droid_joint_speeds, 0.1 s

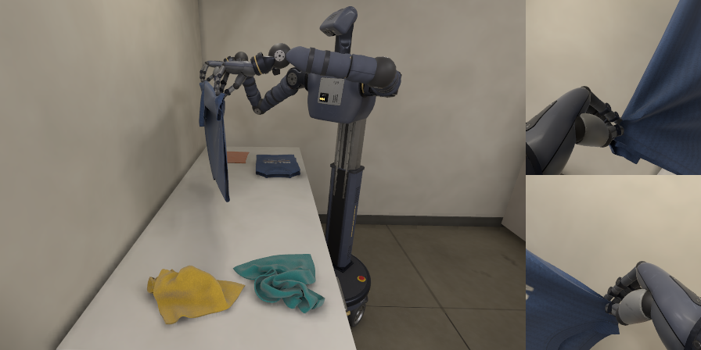R joints -3 55 54 129 41 -85 22, 415 -561 1372, 50 -28 -82, 71 -40 57, 0, tips 12 37 124, 22 52 126, 3 52 128, -12 47 122, -27 49 109. L joints 100 23 -88 73 96 -30 -19, 704 -39 1372, 50 -28 -82, -32 82 -47, 0, tips 17 -39 125, 22 -54 127, 2 -51 126, -13 -47 122, -28 -49 110. Torso joints 884. Base. Camera 1306 757 1487, -65 -66 -38, -71 71 0

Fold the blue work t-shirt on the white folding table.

[-0.04, 0.25, -0.39, -0.04, -0.03, 0.20, 0.35, 1.00, 0.000, 0.000, 0.000, 0.000, 0.000, 0.000, 0.000, 0.000, 0.000, 0.000, 0.000, 0.000, 0.000, 0.000, 0.000, -0.02, 0.30, -0.01, 0.20, -0.03, 0.00, 0.03, 1.00, 0.000, 0.000, 0.000, 0.000, 0.000, 0.000, 0.000, 0.000, 0.000, 0.000, 0.000, 0.000, 0.000, 0.000, 0.000, 0.014, 0.000, 0.000, -0.17]
